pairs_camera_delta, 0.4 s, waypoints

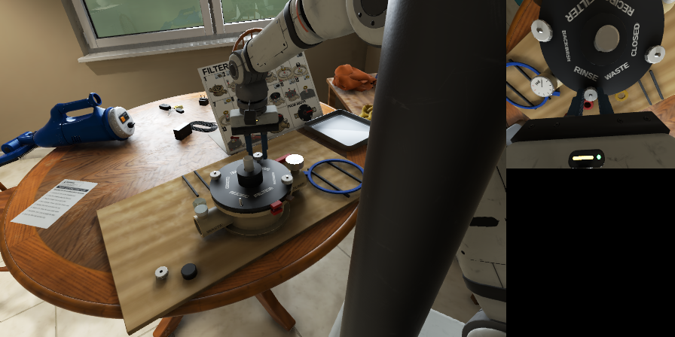R 12 -36 749, 10 82 57, -99 10 2, 24. Base. Camera 529, -10 -81 -57

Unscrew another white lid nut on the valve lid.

position x=+0 y=+0 z=+0 rotation rx=-1.2 ry=-13.7 rz=-9.1 grip=+12 | base forward=+0 left=+0 turn_left=+0.0
